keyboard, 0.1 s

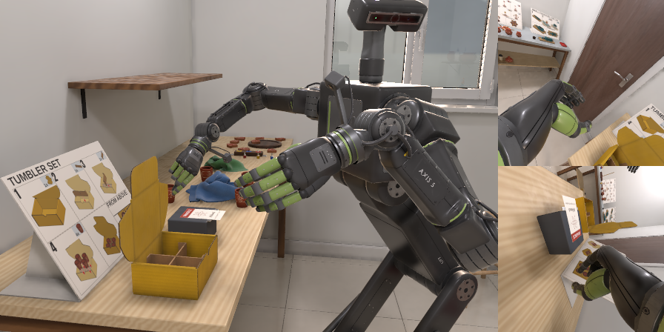R -221 398 1321, -60 78 -15, 17 -6 -98, 11, tips 15 28 124, 16 65 125, 6 43 75, -10 40 66, -21 39 60. L 6 193 697, -80 48 36, 41 -1 91, 40, tips 15 -19 124, 21 -74 126, 4 -74 125, -12 -75 122, -27 -77 109. Base. Camera 507, 0 24 97, 100 -1 0

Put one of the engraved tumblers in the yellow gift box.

R> a5 f1 w21 x1
